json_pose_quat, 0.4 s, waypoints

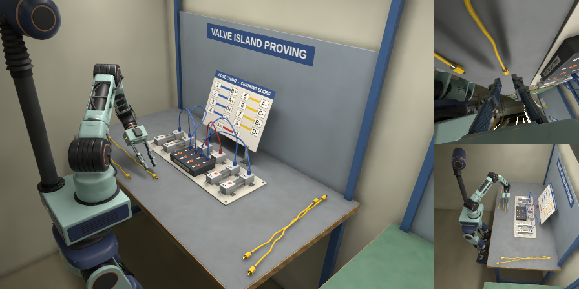R 356 245 59, 0 -77 -64, 100 0 0, 30. Base. Camera -257 -981 899, 56 67 -48, 77 -63 2
{"arm": {"position": [0.356, 0.245, 0.059], "rotation": [0.299, 0.639, 0.642, -0.301], "gripper": 0.030}, "base": [0.000, 0.000, 0.000]}

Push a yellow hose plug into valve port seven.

{"arm": {"position": [0.357, 0.222, 0.024], "rotation": [0.300, 0.632, 0.652, -0.294], "gripper": 0.027}}
